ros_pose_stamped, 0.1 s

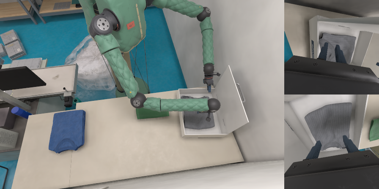R 919 -98 216, -4 14 -99, -77 -63 -6, 70. L 864 170 132, 50 -28 -82, 44 -73 52, 24. Base. Camera 825 -697 1313, -31 34 -89, 78 63 -3
right_pose: {position: {x: 0.9190, y: -0.0976, z: 0.2156}, orientation: {x: -0.903, y: 0.424, z: 0.048, w: 0.055}}
right_gripper: {position: 0.0701}
left_pose: {position: {x: 0.8644, y: 0.1699, z: 0.1319}, orientation: {x: 0.908, y: 0.291, z: 0.204, w: 0.220}}
left_gripper: {position: 0.0238}
base: {forward: 0.0000, left: 0.0000, turn_left: 0.000}

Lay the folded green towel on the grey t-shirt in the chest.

right_pose: {position: {x: 0.9156, y: -0.1000, z: 0.2160}, orientation: {x: -0.907, y: 0.414, z: 0.046, w: 0.058}}
right_gripper: {position: 0.0481}
left_pose: {position: {x: 0.8629, y: 0.1683, z: 0.1332}, orientation: {x: 0.910, y: 0.287, z: 0.203, w: 0.219}}
left_gripper: {position: 0.0438}
base: {forward: 0.0000, left: 0.0002, turn_left: 0.000}
